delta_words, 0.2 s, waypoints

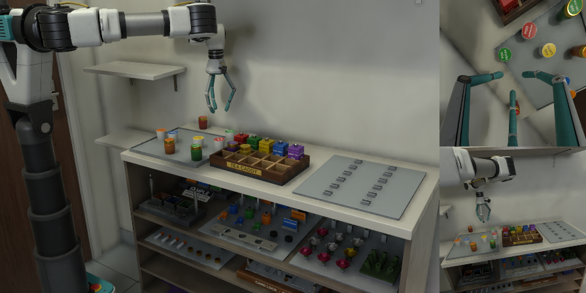R -27 470 1656, 0 100 0, -99 0 15, 50, tips 0 -31 200, 27 16 199, -27 16 200. Base. Camera 604, -2 36 93, 100 4 0

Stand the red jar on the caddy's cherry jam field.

R right 1 down 1 tipaway 0 open 1t500500500i500500500m500500500 B498554500
